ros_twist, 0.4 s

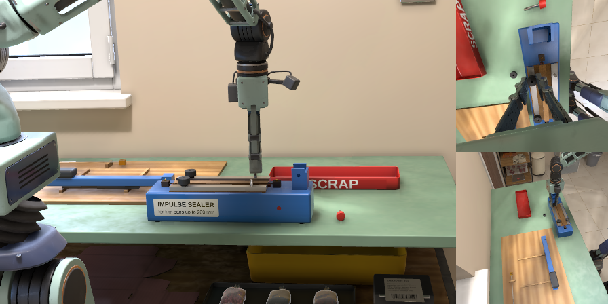R 416 -403 112, 0 1 -100, -99 -12 0, 22. Base. Camera -1110 -613 504, 96 17 -23, 16 -99 -5

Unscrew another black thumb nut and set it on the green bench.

twist: {linear: {x: 0.000, y: 0.002, z: 0.023}, angular: {x: 0.00, y: 0.00, z: 0.00}}
gripper: {position: 0.014}
cmd_vel: {linear: {x: 0.000, y: 0.000}, angular: {z: 0.000}}
